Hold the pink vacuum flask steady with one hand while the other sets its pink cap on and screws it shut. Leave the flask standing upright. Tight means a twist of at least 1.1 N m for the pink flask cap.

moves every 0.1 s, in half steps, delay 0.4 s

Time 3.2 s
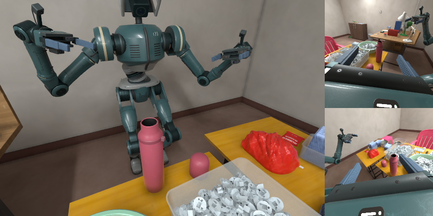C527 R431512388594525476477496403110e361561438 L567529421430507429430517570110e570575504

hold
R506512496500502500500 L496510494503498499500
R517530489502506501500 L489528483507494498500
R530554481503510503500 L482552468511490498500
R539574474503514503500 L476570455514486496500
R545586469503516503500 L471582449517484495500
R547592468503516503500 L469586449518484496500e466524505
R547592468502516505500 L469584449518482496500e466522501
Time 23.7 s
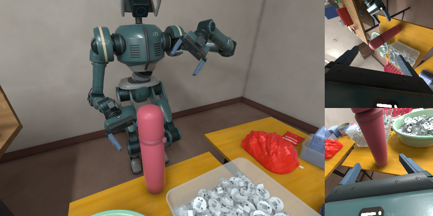C527 R471596365564542436429500430110e397590462 L518531401449557436576565498110e594526488

hold
hold
hold
hold
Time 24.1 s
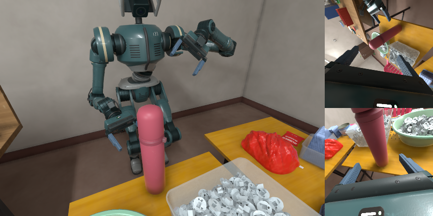C527 R471596365564542436429500430110e397590462 L518531401449557436576565498110e594526488

done
